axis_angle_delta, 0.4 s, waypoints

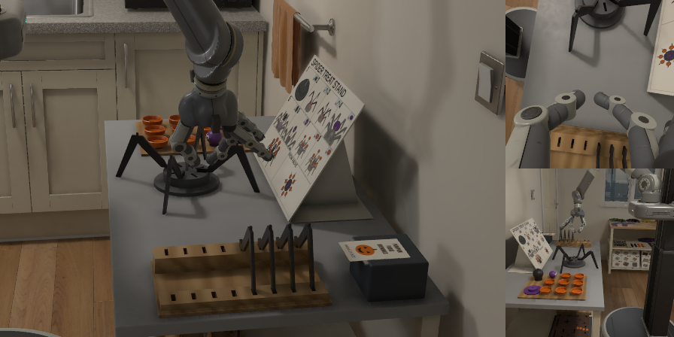R 511 -265 175, 0 38 -92, 100 9 4, 12, tips 0 -19 176, 30 124 157, 0 16 178, -30 125 157. Base. Camera 263 -1825 781, 20 91 -37, 98 -21 3

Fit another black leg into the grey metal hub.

position: 0.7 -3.6 0.0; rotation: 0.00 -0.01 -1.00 30.8; gripper: 1.1; thumb: 0.0 0.0 0.0; middle: 0.0 0.0 0.0; ring: 0.0 0.1 0.0
base: 0.0 0.0 -0.1
